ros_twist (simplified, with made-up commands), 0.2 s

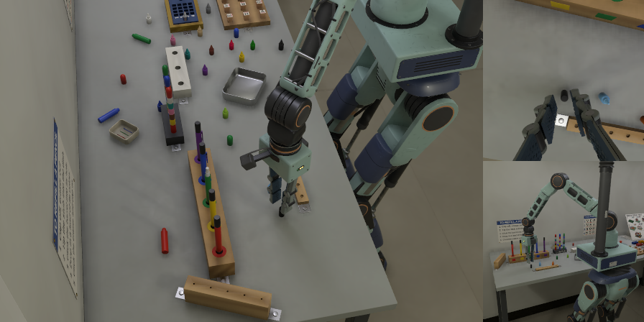R 415 354 843, -1 0 -100, 42 -91 0, 25. Base. Camera 696 1126 1921, -16 -63 -76, -97 24 0

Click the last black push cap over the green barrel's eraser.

twist: {linear: {x: 0.000, y: -0.001, z: -0.016}, angular: {x: 0.00, y: 0.00, z: 0.00}}
gripper: {position: 0.025}
cmd_vel: {linear: {x: 0.000, y: 0.000}, angular: {z: 0.00}}
